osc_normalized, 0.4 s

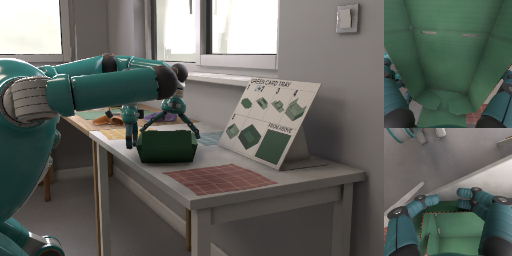R 411 57 43, -1 0 -100, 32 95 0, 30, tips 0 -24 130, 12 23 131, -12 23 130. L 573 121 58, -18 -8 -98, 93 -33 -15, 126, tips 0 102 125, 12 -102 129, -12 -102 128. Base. Camera 65 -1405 365, 36 92 -17, 93 -36 -1

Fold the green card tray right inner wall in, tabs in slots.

[0.054, -0.016, 0.002, 0.000, 0.000, 0.000, 0.52, 0.000, 0.000, 0.000, 0.000, 0.000, 0.000, 0.000, 0.000, 0.000, -0.056, 0.021, 0.014, 0.000, 0.000, 0.000, -1.00, 0.000, 0.000, 0.000, 0.000, 0.000, 0.000, 0.000, 0.000, 0.000, 0.000, 0.000, 0.000]
